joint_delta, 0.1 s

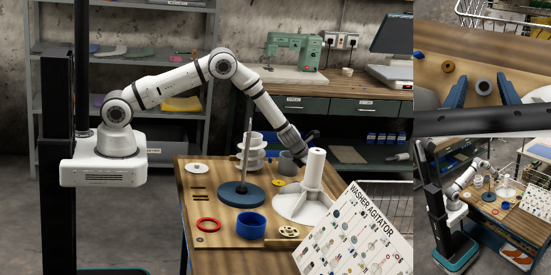R joints 5 56 82 88 15 75, 829 -3 78, 65 21 -73, 31 -95 0, 46. Torso joints 513. Base. Camera 88 -1752 917, 16 91 -37, 99 -13 9

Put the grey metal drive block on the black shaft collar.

R500509497521500478500 B500500500
